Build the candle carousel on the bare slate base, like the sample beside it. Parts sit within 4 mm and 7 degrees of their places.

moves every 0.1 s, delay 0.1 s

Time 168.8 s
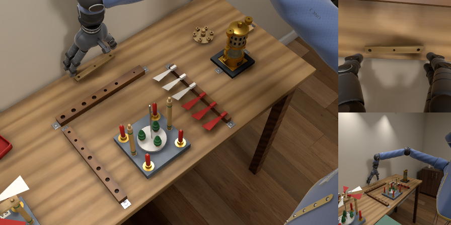C557 R430767482483597517423498436152t500410677i515588678m485588678e552660475

hold
hold
hold
R500505499
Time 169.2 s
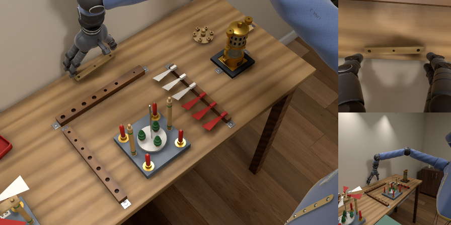C557 R430767481483597518424498436152t500410677i515588678m485588678e551661475

R501510500e498508501
R501513500e498509501
R501512500500500501500e498509502
R501507499
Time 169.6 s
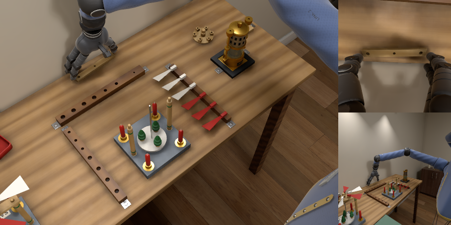C557 R430771482483597518424498435152t500410677i515588678m485588678e551662476

R502501499
R509500501500499500500t500501500
R516500505i500499500
R520499509500498500500
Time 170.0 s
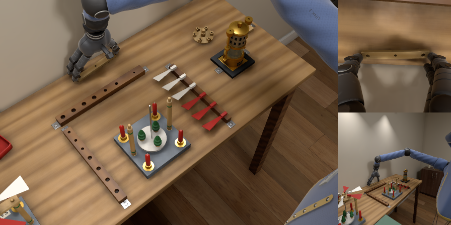C557 R432773483482597518424498435152t500410677i515590677m485588678e553663477

R521499509i500497501
R521499508500498500500i500496501
R520499507
R520499508500499499500
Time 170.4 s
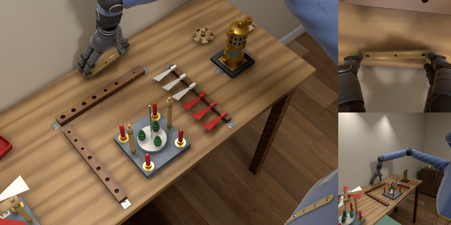C557 R441773487481597517426497433152t500410676i515590677m485588678e562662484

R520499508501498499500t500501501i500496502e515498509
R521499509e517498510
R521499508500498500500i500495502e518500511
R520500508t500501500i500495502e517501510
